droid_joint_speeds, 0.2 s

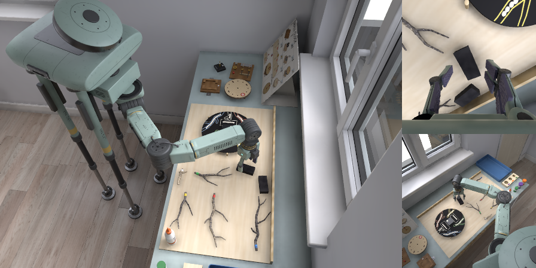R joints 38 99 -88 88 -81 92 -113, 785 59 63, 0 0 -100, 30 96 0, 69. Torso joints 574. Base. Camera 1064 -716 1338, -34 51 -79, 87 50 -5

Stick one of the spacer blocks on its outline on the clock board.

[-0.01, 0.04, -0.06, 0.00, 0.04, -0.06, 1.24, 0.15, 0.000, 0.000, 0.000, 0.00]
